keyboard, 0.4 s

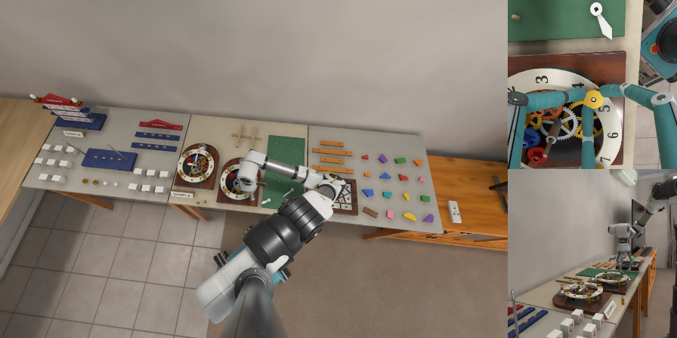R -30 1144 339, 0 100 0, -63 0 -78, 18, tips 0 -15 198, 15 7 200, -15 1 198. Base. Head -39 67. Camera 1228, 0 92 39, 100 0 0

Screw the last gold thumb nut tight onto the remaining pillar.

> s1 e4 x9 thumb 0 -6 4 index 9 1 5 middle -4 10 5
